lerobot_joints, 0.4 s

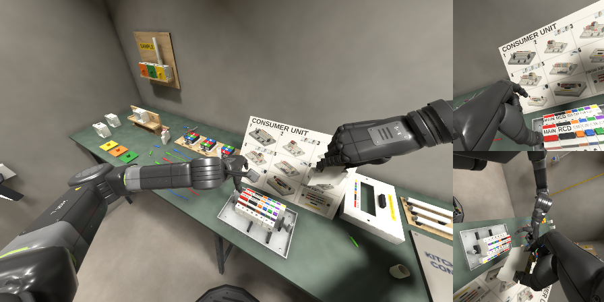R joints 66 52 -23 121 105 -94 -41, 368 -188 322, 42 7 -91, -17 99 -1, 25, tips 14 20 124, 15 75 126, 6 45 63, -10 43 56, -22 42 51. L joints 67 35 -73 126 30 -79 82, 442 14 152, 17 -29 -94, -97 13 -21, 55, tips 15 1 124, 15 -94 125, 7 -43 74, -10 -41 65, -21 -40 59. Torso joints 323. Base. Head 10 39. Camera 87 13 574, 75 13 -65, 17 -99 0
{"right_j1.pos": 66.3, "right_j2.pos": 51.8, "right_j3.pos": -23.4, "right_j4.pos": 121.1, "right_j5.pos": 105.1, "right_j6.pos": -94.0, "right_j7.pos": -41.4, "right_grip.pos": 26, "right_thumb_x.pos": 14.3, "right_thumb_y.pos": 20.3, "right_thumb_z.pos": 124.3, "right_index_x.pos": 14.8, "right_index_y.pos": 74.9, "right_index_z.pos": 125.7, "right_middle_x.pos": 6.5, "right_middle_y.pos": 45.0, "right_middle_z.pos": 62.7, "right_ring_x.pos": -10.3, "right_ring_y.pos": 42.7, "right_ring_z.pos": 55.6, "right_little_x.pos": -22.1, "right_little_y.pos": 41.9, "right_little_z.pos": 50.9, "left_j1.pos": 67.1, "left_j2.pos": 34.7, "left_j3.pos": -73.1, "left_j4.pos": 126.3, "left_j5.pos": 29.9, "left_j6.pos": -78.8, "left_j7.pos": 82.3, "left_grip.pos": 57, "left_thumb_x.pos": 14.7, "left_thumb_y.pos": 0.9, "left_thumb_z.pos": 124.1, "left_index_x.pos": 15.3, "left_index_y.pos": -94.3, "left_index_z.pos": 125.3, "left_middle_x.pos": 6.6, "left_middle_y.pos": -43.3, "left_middle_z.pos": 74.0, "left_ring_x.pos": -9.9, "left_ring_y.pos": -40.7, "left_ring_z.pos": 65.4, "left_little_x.pos": -21.5, "left_little_y.pos": -39.6, "left_little_z.pos": 59.2, "t1.pos": 322.9, "forward.pos": 0.0, "left.pos": 0.0, "turn_left.pos": 0.0, "pan.pos": 9.7, "tilt.pos": 39.0}

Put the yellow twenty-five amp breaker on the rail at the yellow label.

{"right_j1.pos": 56.5, "right_j2.pos": 48.8, "right_j3.pos": -23.9, "right_j4.pos": 119.8, "right_j5.pos": 110.4, "right_j6.pos": -95.3, "right_j7.pos": -62.2, "right_grip.pos": 10, "right_thumb_x.pos": 15.2, "right_thumb_y.pos": 36.3, "right_thumb_z.pos": 121.3, "right_index_x.pos": 16.5, "right_index_y.pos": 58.9, "right_index_z.pos": 122.8, "right_middle_x.pos": 6.5, "right_middle_y.pos": 45.0, "right_middle_z.pos": 62.7, "right_ring_x.pos": -10.6, "right_ring_y.pos": 42.2, "right_ring_z.pos": 55.8, "right_little_x.pos": -21.7, "right_little_y.pos": 42.0, "right_little_z.pos": 51.1, "left_j1.pos": 61.6, "left_j2.pos": 50.5, "left_j3.pos": -71.0, "left_j4.pos": 127.9, "left_j5.pos": 21.6, "left_j6.pos": -72.8, "left_j7.pos": 88.4, "left_grip.pos": 57, "left_thumb_x.pos": 14.7, "left_thumb_y.pos": 1.1, "left_thumb_z.pos": 124.2, "left_index_x.pos": 15.2, "left_index_y.pos": -94.8, "left_index_z.pos": 125.3, "left_middle_x.pos": 6.6, "left_middle_y.pos": -43.5, "left_middle_z.pos": 73.2, "left_ring_x.pos": -9.9, "left_ring_y.pos": -40.7, "left_ring_z.pos": 65.2, "left_little_x.pos": -20.8, "left_little_y.pos": -39.6, "left_little_z.pos": 59.4, "t1.pos": 322.8, "forward.pos": 0.1, "left.pos": -0.2, "turn_left.pos": 0.0, "pan.pos": 9.6, "tilt.pos": 38.9}
